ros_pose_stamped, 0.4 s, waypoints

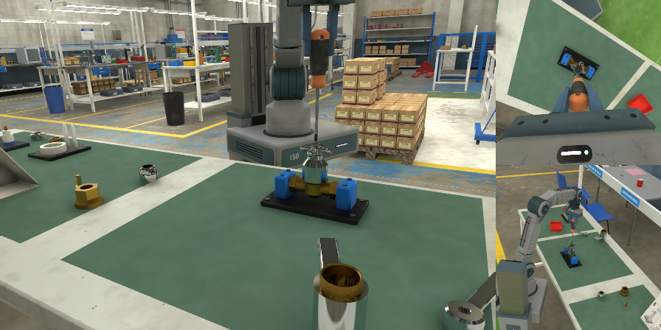R 459 -253 309, -2 1 -100, 49 87 0, 31. Base. Camera 964 -731 325, -80 51 -32, 54 84 -4
pose: {position: {x: 0.4593, y: -0.2532, z: 0.3094}, orientation: {x: -0.254, y: -0.967, z: -0.003, w: 0.012}}
gripper: {position: 0.0310}
base: {forward: 0.0000, left: 0.0000, turn_left: 0.000}

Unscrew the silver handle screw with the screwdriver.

pose: {position: {x: 0.4592, y: -0.2531, z: 0.3100}, orientation: {x: -0.393, y: -0.920, z: -0.005, w: 0.012}}
gripper: {position: 0.0213}
base: {forward: -0.0002, left: 0.0000, turn_left: 0.000}
